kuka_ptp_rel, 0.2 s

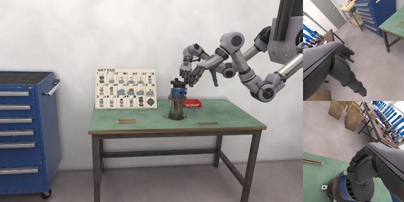R joints 28 27 96 63 -105 -54, 528 -325 286, 1 -1 -100, 31 95 0, 22, tips 15 28 124, 22 65 126, 5 65 126, -11 40 66, -27 38 59. L joints 39 3 105 3 -107 1, 590 285 413, 0 0 -100, -100 0 0, 96, tips 15 12 123, 26 -105 124, 5 -106 125, -16 -106 122, -40 -102 103. Torso joints 518. Base. Camera 900 1314 653, -7 -95 -30, -100 6 4

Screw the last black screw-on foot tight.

R: PTP_REL {A1 0.16, A2 -0.12, A3 -0.21, A4 -0.11, A5 -0.09, A6 0.00}
R: GRIP(5.3)
R: SET_thumb({thumb_x -0.1, thumb_y 4.9, thumb_z -0.8})
R: SET_index({index_x -0.2, index_y -1.9, index_z 0.1})
R: SET_middle({middle_x 0.0, middle_y -1.9, middle_z 0.0})
L: PTP_REL {A1 0.04, A2 -0.02, A3 -0.06, A4 -0.01, A5 0.03, A6 0.00}
